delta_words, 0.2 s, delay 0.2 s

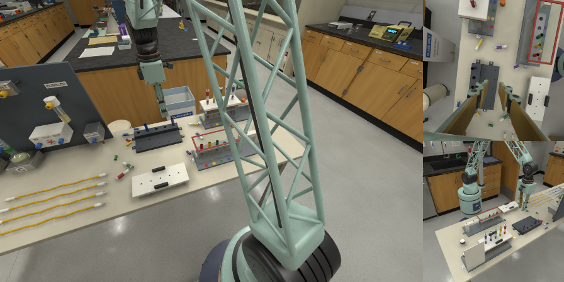R -238 460 670, 2 100 -1, 34 -2 -94, 33. Base. Camera 682, 0 71 70, 100 0 0

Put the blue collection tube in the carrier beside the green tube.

R left 108 down 35 away 38 tipaway 1 tipleft 1 B500500500
